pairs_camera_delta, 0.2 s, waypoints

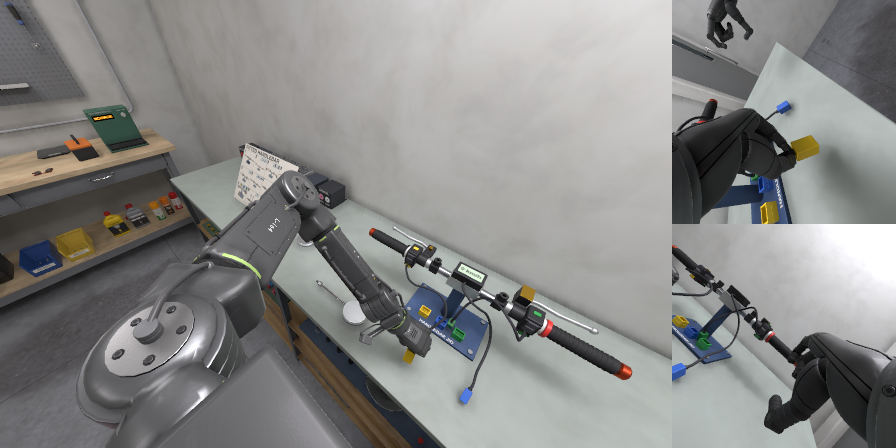R 386 398 352, 31 23 92, 37 -92 11, 31, tips 12 9 91, 13 69 91, 5 36 62, -8 34 55, -18 32 50. L 200 321 583, 20 58 79, -79 -38 49, 0, tips 13 -32 103, 14 -48 104, 5 -38 53, -8 -36 47, -18 -35 43. Base. Head 43 40. Camera 691, 0 -77 -64

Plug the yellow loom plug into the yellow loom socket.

R: position x=+0 y=+0 z=+0 rotation rx=-0.1 ry=+0.0 rz=+0.0 grip=-1 thumb thumb_x=+0 thumb_y=+0 thumb_z=+0 index index_x=+0 index_y=+0 index_z=+0 middle middle_x=+0 middle_y=+0 middle_z=+0 little little_x=+0 little_y=+0 little_z=+0 | L: position x=+0 y=-2 z=-2 rotation rx=-0.1 ry=-0.1 rz=+0.1 thumb thumb_x=+0 thumb_y=-2 thumb_z=-1 index index_x=+0 index_y=+2 index_z=-1 middle middle_x=+0 middle_y=+0 middle_z=+1 ring ring_x=+0 ring_y=+0 ring_z=+1 little little_x=+0 little_y=+1 little_z=+1 | base forward=+0 left=+0 turn_left=+0.0
